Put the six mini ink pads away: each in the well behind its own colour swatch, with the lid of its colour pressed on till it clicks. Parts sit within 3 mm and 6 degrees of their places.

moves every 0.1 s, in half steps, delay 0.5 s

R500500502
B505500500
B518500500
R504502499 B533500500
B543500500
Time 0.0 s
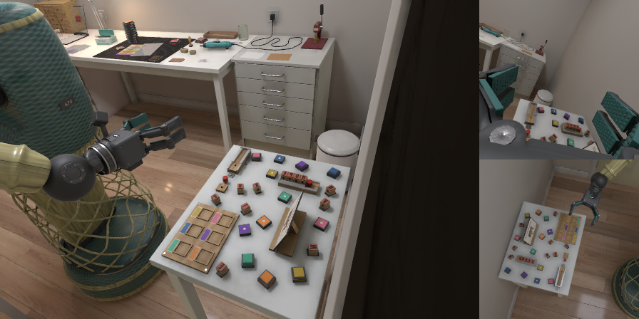C539 R451584392558508581581482444112e325507318

B545500500
B540500500
B528500500
hold
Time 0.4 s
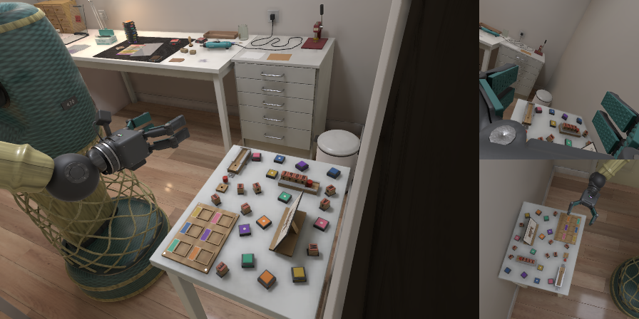C539 R455583390558508581581482444112e328507317

hold
hold
hold
hold
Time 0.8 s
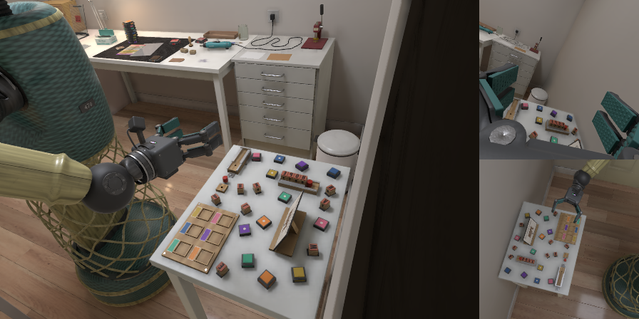C539 R473584383558508581581483444112e346507310

hold
hold
hold
hold
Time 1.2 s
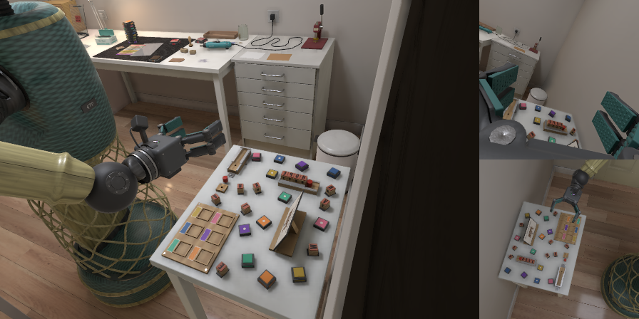C539 R474583383558508581581482444112e348507309

hold
R502510500499504504486
R508522498496510511473
R511534496493518518500
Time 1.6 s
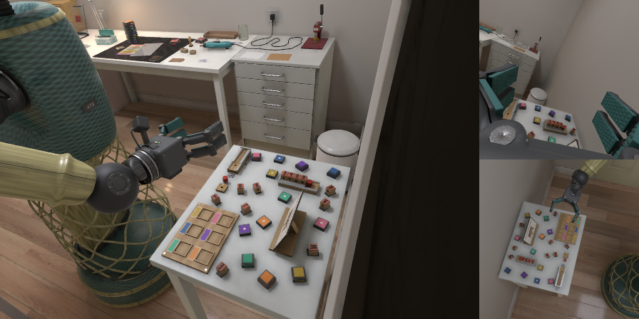C539 R474584383558508581581482444112e348507309

R513542495490524522472
R513546493490524524500
R513546493491524526484
R515546493489526527500
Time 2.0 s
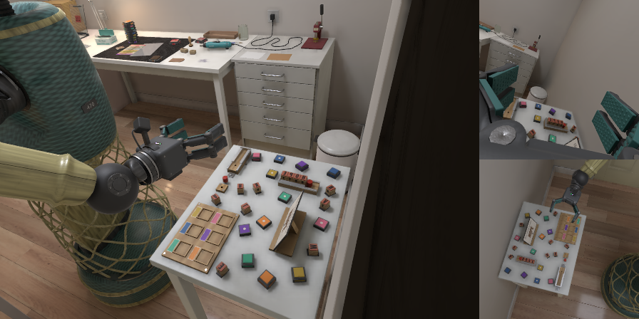C539 R474585383559510580580484442107e348507309

R513546495489526527485e509498504
R511542494490524524500e510508498
R511540494492522522500e515502503
R511538496492520522500e542460539
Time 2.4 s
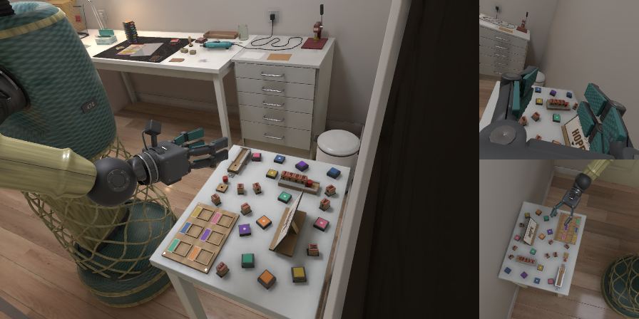C539 R477595381569525568571493430067e349505311

R509538496492520522500e566422579
R512536498490522522500e579410603
R511540496490524522500e588414618
R513538491490522522500
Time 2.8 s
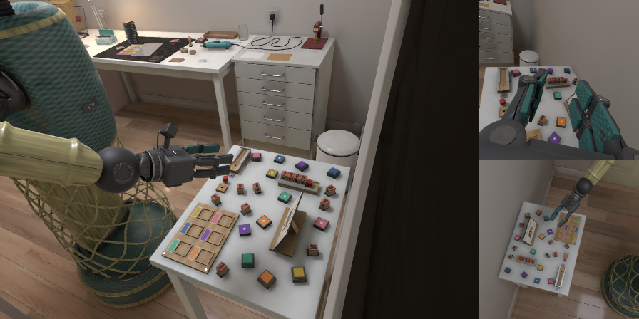C539 R480605380573543552558500419044e351505311

R511532492491518518500
R507520497494512511500
R502510498497506505500
R500502500
